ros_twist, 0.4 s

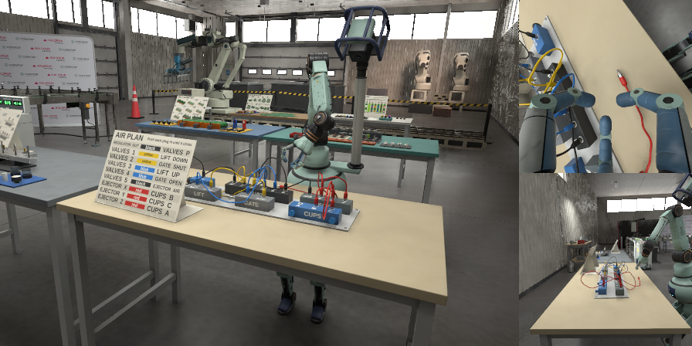R 322 -17 118, 21 -54 -82, -31 76 -58, 34, tips 0 -24 133, 22 12 133, -21 13 133. Base. Camera 1882 531 510, -88 -39 -25, -41 91 3

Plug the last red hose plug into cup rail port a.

twist: {linear: {x: 0.034, y: -0.044, z: -0.175}, angular: {x: 0.01, y: -0.01, z: 0.03}}
gripper: {position: 0.034}
thumb: {thumb_x: 0.000, thumb_y: 0.000, thumb_z: 0.000}
index: {index_x: 0.000, index_y: 0.000, index_z: 0.000}
middle: {middle_x: 0.000, middle_y: 0.000, middle_z: 0.000}
cmd_vel: {linear: {x: 0.000, y: 0.000}, angular: {z: 0.000}}
